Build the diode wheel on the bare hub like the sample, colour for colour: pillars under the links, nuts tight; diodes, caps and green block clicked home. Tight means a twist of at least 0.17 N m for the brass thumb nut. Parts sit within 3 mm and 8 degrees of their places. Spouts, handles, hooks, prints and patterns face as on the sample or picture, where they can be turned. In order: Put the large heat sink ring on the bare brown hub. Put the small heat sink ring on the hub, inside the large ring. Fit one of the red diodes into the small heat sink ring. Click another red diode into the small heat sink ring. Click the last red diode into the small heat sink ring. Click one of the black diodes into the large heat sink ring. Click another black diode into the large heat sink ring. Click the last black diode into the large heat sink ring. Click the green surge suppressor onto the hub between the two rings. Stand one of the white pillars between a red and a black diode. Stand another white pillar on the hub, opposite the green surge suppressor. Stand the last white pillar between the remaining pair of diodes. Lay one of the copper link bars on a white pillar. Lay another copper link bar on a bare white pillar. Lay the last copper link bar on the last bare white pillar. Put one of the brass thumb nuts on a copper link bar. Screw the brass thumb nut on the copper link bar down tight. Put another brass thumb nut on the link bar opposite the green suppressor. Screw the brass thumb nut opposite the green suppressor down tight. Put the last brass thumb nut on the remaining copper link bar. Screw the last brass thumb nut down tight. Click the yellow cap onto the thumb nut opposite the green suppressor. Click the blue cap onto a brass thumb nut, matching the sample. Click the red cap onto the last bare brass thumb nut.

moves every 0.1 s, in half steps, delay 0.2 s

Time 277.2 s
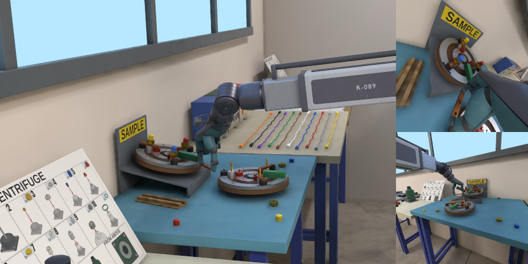C513 R503609639501600500450501587032t515510622i515582623m507533570r492529565l483531557e541557608

R549498535501436502500
R540500531501446502500
R529500524500456500500
R523500520499468498500
R517500513500478500500
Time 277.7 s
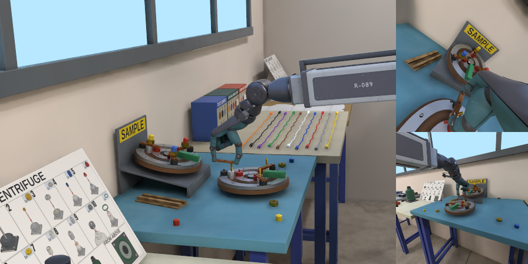C513 R516609648500600500411499545032t515510622i515582623m507533570r492529565l483531557e563556625

R511502509500484500500
R506502504499490498500t499513499
R501500504
R501500502500498500500
hold
